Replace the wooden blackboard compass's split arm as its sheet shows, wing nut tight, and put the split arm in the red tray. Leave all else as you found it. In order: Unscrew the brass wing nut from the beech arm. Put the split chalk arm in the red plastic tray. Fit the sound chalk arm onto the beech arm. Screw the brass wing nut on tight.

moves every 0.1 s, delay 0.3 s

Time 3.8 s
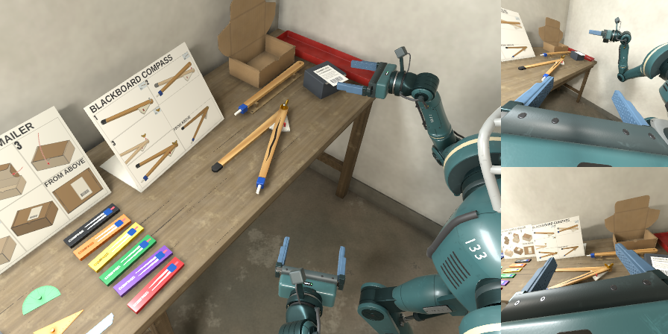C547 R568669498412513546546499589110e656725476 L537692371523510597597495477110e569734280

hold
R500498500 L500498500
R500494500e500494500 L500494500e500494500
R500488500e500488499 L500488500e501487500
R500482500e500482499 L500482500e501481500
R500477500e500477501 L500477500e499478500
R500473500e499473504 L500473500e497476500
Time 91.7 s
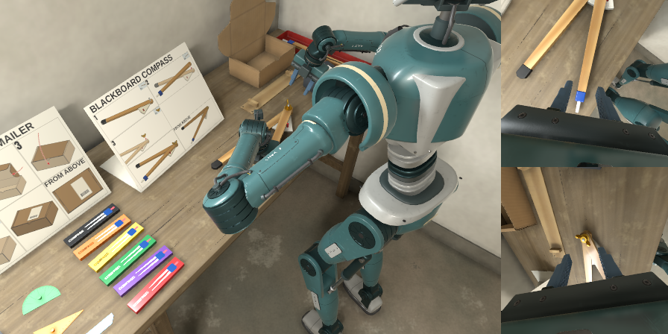C547 R541712539472595515579532448050e628674549 L509721463512590543596501471044e492654367

hold
R500500500
hold
hold
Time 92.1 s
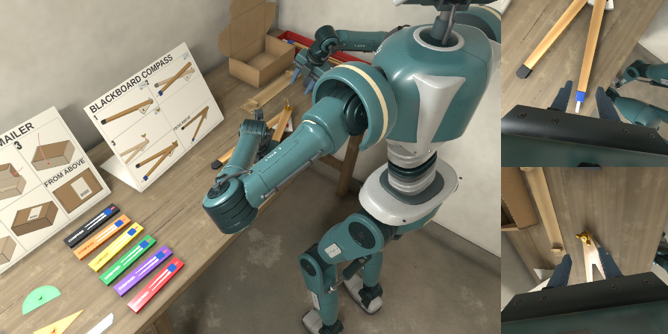C547 R541711538471594516579533448050e629674549 L509721463512590543596501471044e492654367

hold
hold
hold
hold
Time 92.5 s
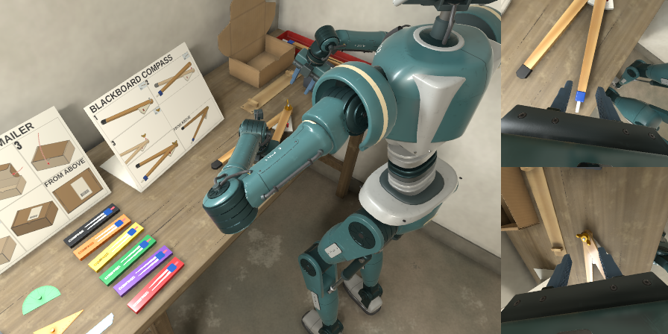C547 R541711538470594516579533448050e629674549 L509721463512590542596501471044e492654367

hold
hold
hold
hold
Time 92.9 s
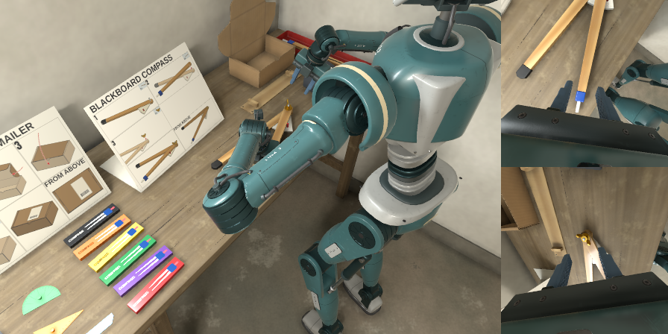C547 R541711538471594516579533448050e629674549 L509721463512590542596501471044e492654367

done
